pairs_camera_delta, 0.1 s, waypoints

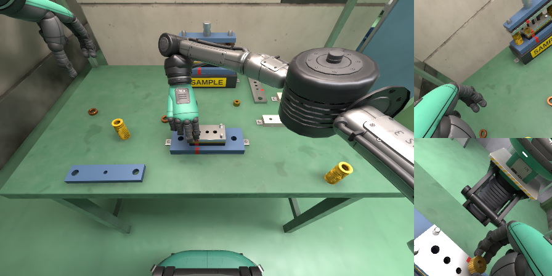R -44 -16 500, 0 64 77, 15 76 -63, 19, tips 14 30 124, 24 64 126, 6 63 125, -10 40 65, -21 39 59. L -286 -175 391, 0 63 78, 0 78 -63, 71, tips 15 -4 124, 24 -89 125, 6 -89 125, -10 -40 66, -21 -39 59. Base. Head 0 44. Camera 460, 0 -62 -79

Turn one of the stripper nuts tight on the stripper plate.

R: position x=+2 y=-1 z=+1 rotation rx=+0.0 ry=+25.6 rz=+33.6 grip=-16 thumb thumb_x=+4 thumb_y=+20 thumb_z=-7 index index_x=-2 index_y=-13 index_z=-4 middle middle_x=+0 middle_y=-9 middle_z=-4 ring ring_x=+0 ring_y=+0 ring_z=-4 little little_x=+1 little_y=+0 little_z=-3 | L: position x=+1 y=+0 z=+1 rotation rx=+0.3 ry=+0.5 rz=+0.7 grip=+1 thumb thumb_x=+0 thumb_y=+1 thumb_z=+0 index index_x=+0 index_y=+0 index_z=+0 middle middle_x=+0 middle_y=+0 middle_z=+0 ring ring_x=+0 ring_y=+0 ring_z=+0 little little_x=+0 little_y=+0 little_z=-1 | base forward=+1 left=+0 turn_left=+0.0 | head pan=-0.2 tilt=+0.0
